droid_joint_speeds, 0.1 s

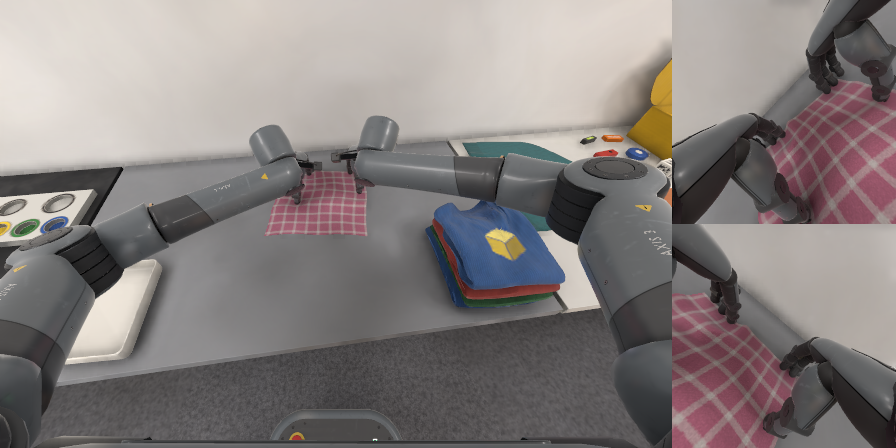R joints 75 40 -85 81 51 -52 65, 712 -57 796, 0 -1 -100, 99 14 0, 66, tips 17 6 123, 27 88 124, 6 88 125, -16 88 121. L joints 54 42 -60 90 36 -63 56, 686 97 795, 2 0 -100, -99 11 -2, 96, tips 18 8 122, 29 -106 123, 6 -107 125, -18 -107 121. Torso joints 545. Base. Head 0 50. Camera 125 0 1295, 64 0 -77, 0 -100 0

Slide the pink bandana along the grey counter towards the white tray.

[0.00, 0.00, 0.00, 0.00, 0.00, 0.00, 0.00, 0.32, 0.000, 0.000, 0.000, 0.000, 0.000, 0.000, 0.000, 0.000, 0.000, 0.000, 0.000, 0.000, 0.00, 0.00, 0.00, 0.00, 0.00, 0.00, 0.00, 0.00, 0.012, 0.001, 0.000, 0.000, 0.000, 0.000, 0.000, 0.000, 0.000, 0.000, 0.000, 0.000, 0.000, 0.000, 0.000, 0.00, 0.00, 0.00]
